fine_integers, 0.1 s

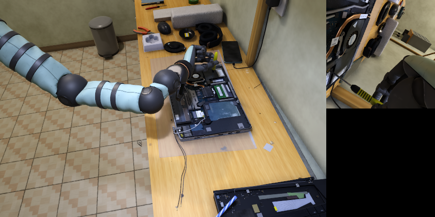R 711 -11 120, 97 15 -18, -16 99 -2, 4, tips 15 35 124, 21 55 125, 5 54 125, -12 43 56, -28 40 51. Base. Camera 495 -667 610, 2 69 -73, 99 -12 -8
71089,-1091,11968,-1562,17457,1000,405,1462,3528,12380,2113,5500,12508,500,5367,12511,-1178,4298,5613,-2775,4015,5057,0,0,0

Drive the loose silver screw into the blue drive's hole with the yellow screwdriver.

70800,-863,11568,-111,17517,-210,0,1994,6841,10773,1917,3562,11552,500,3858,11664,-1168,4282,5691,-2774,4018,5051,-3,-12,0
